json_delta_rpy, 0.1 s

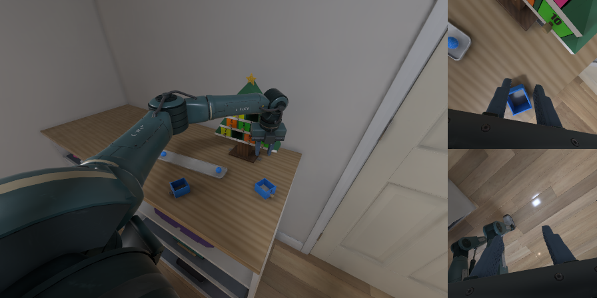R 248 -420 118, -1 0 -100, -26 -97 0, 60. L 590 273 142, 13 10 -99, 64 -77 0, 35. Base. Head 40 34. Camera 97 57 504, 63 53 -56, 64 -77 0

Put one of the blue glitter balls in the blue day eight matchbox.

{"left": {"position": {"x": -10.5, "y": 24.2, "z": -7.2}, "rotation": {"roll": -2.4, "pitch": 2.3, "yaw": 2.9}}}
